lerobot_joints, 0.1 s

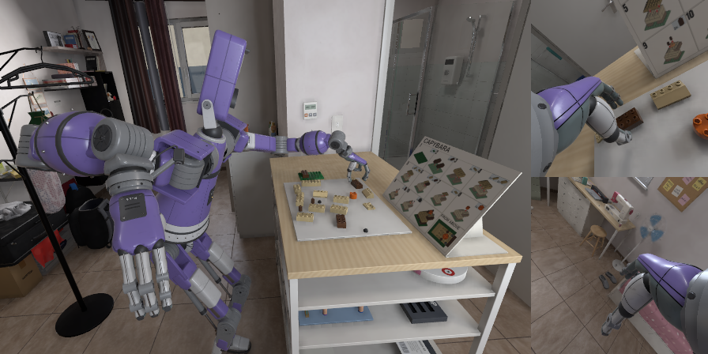R joints 87 142 -53 121 -88 68 -132, 209 -572 266, 0 0 -100, 54 -84 1, 96, tips 15 -12 123, 21 106 124, 4 106 125, -13 107 122. L joints 83 50 -48 81 43 -73 41, 637 359 48, 0 0 -100, -95 -32 0, 56, tips 15 -12 124, 24 -81 125, 6 -83 125, -10 -40 66. Torso joints 436. Base. Camera 448 -852 553, -20 91 -38, 98 19 -6
{"right_j1.pos": 87.4, "right_j2.pos": 142.2, "right_j3.pos": -52.5, "right_j4.pos": 120.7, "right_j5.pos": -88.4, "right_j6.pos": 68.1, "right_j7.pos": -131.7, "right_grip.pos": 100, "right_thumb_x.pos": 15.0, "right_thumb_y.pos": -12.1, "right_thumb_z.pos": 123.1, "right_index_x.pos": 21.1, "right_index_y.pos": 105.7, "right_index_z.pos": 124.2, "right_middle_x.pos": 4.0, "right_middle_y.pos": 106.3, "right_middle_z.pos": 125.3, "right_ring_x.pos": -12.5, "right_ring_y.pos": 106.7, "right_ring_z.pos": 121.6, "left_j1.pos": 82.6, "left_j2.pos": 49.6, "left_j3.pos": -47.7, "left_j4.pos": 80.6, "left_j5.pos": 43.1, "left_j6.pos": -72.7, "left_j7.pos": 40.5, "left_grip.pos": 58, "left_thumb_x.pos": 14.9, "left_thumb_y.pos": -11.5, "left_thumb_z.pos": 124.2, "left_index_x.pos": 23.7, "left_index_y.pos": -81.4, "left_index_z.pos": 125.1, "left_middle_x.pos": 6.4, "left_middle_y.pos": -82.7, "left_middle_z.pos": 125.2, "left_ring_x.pos": -9.8, "left_ring_y.pos": -40.2, "left_ring_z.pos": 65.8, "t1.pos": 435.6, "forward.pos": 0.0, "left.pos": 0.0, "turn_left.pos": 0.0}

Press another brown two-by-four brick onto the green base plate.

{"right_j1.pos": 87.4, "right_j2.pos": 142.2, "right_j3.pos": -52.5, "right_j4.pos": 120.7, "right_j5.pos": -88.5, "right_j6.pos": 68.1, "right_j7.pos": -131.7, "right_grip.pos": 100, "right_thumb_x.pos": 14.9, "right_thumb_y.pos": -12.0, "right_thumb_z.pos": 123.1, "right_index_x.pos": 21.1, "right_index_y.pos": 105.6, "right_index_z.pos": 124.3, "right_middle_x.pos": 3.9, "right_middle_y.pos": 106.3, "right_middle_z.pos": 125.3, "right_ring_x.pos": -12.6, "right_ring_y.pos": 106.7, "right_ring_z.pos": 121.6, "left_j1.pos": 81.1, "left_j2.pos": 49.5, "left_j3.pos": -47.8, "left_j4.pos": 80.1, "left_j5.pos": 42.4, "left_j6.pos": -71.0, "left_j7.pos": 40.8, "left_grip.pos": 51, "left_thumb_x.pos": 14.9, "left_thumb_y.pos": -15.4, "left_thumb_z.pos": 124.2, "left_index_x.pos": 23.7, "left_index_y.pos": -77.4, "left_index_z.pos": 125.1, "left_middle_x.pos": 6.4, "left_middle_y.pos": -78.8, "left_middle_z.pos": 125.2, "left_ring_x.pos": -9.8, "left_ring_y.pos": -40.2, "left_ring_z.pos": 65.9, "t1.pos": 435.6, "forward.pos": -0.1, "left.pos": 0.3, "turn_left.pos": 0.0}
